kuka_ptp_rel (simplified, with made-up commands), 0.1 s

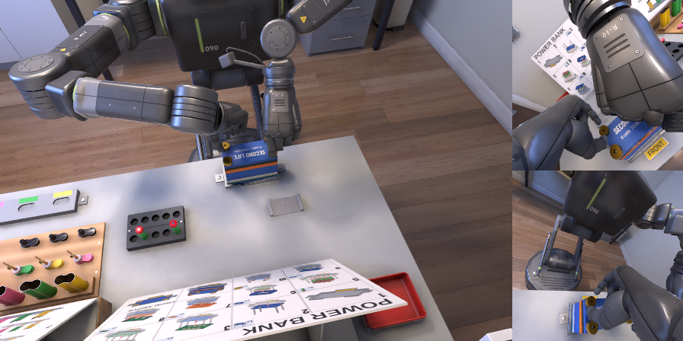R joints 109 27 -90 90 135 -91 -85, 414 -52 116, 0 0 -100, -87 50 0, 14, tips 15 26 124, 16 66 126, 7 45 64, -10 42 57, -22 42 51. L joints 145 25 -124 124 77 -56 93, 455 53 116, 0 1 -100, -99 17 0, 13, tips 16 -27 124, 16 -65 125, 7 -45 64, -10 -42 57, -22 -41 52. Torso joints 173. Base. Camera 899 -53 669, -57 8 -82, 19 98 -3

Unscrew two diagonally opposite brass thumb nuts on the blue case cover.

R: PTP_REL {A1 1.09, A2 2.71, A3 -0.91, A4 3.21, A5 -1.02, A6 5.60, A7 7.51}
R: GRIP(14.6)
R: SET_middle({middle_x -0.5, middle_y -1.0, middle_z 3.3})
R: SET_little({little_x 0.5, little_y -1.0, little_z 1.9})
L: PTP_REL {A1 -0.79, A2 2.73, A3 -0.09, A4 -1.01, A5 3.38, A6 4.91, A7 -13.25}
L: GRIP(13.6)
L: SET_index({index_x -1.1, index_y -1.0, index_z 0.0})
L: SET_middle({middle_x -0.5, middle_y 0.3, middle_z 1.8})
L: SET_little({little_x 0.4, little_y 1.8, little_z 1.1})
